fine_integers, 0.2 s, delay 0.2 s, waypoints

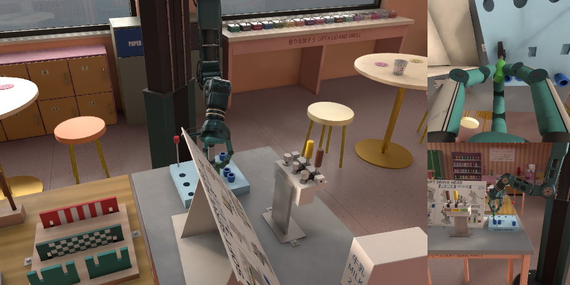R 295 -308 120, 10 -4 -99, -22 97 -6, 12, tips 0 -14 152, 13 8 152, -12 7 152. Base. Camera 750 -1090 750, -44 74 -52, 86 51 0
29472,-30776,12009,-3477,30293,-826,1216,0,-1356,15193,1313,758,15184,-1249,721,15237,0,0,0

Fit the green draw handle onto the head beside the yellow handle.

31604,-30375,16519,-3477,30289,-831,48,0,245,14325,-556,-366,14003,888,-485,13852,102,0,4
